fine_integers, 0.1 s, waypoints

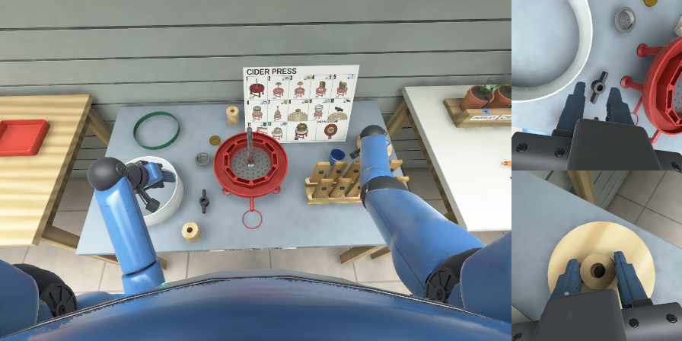R 664 -510 39, 41 -49 -77, -77 -64 0, 43. L 442 262 189, 37 -22 -90, 28 -90 33, 30. Base. Camera 96 -3 870, 48 -2 -88, -3 -100 0
66415,-51039,3881,24541,-11430,8921,4332,44247,26183,18918,27702,4932,4874,2954,0,0,0

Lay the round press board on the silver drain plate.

66402,-51027,3957,24579,-11405,8955,3336,44222,26203,18924,27749,4766,4965,2954,-1,1,-1
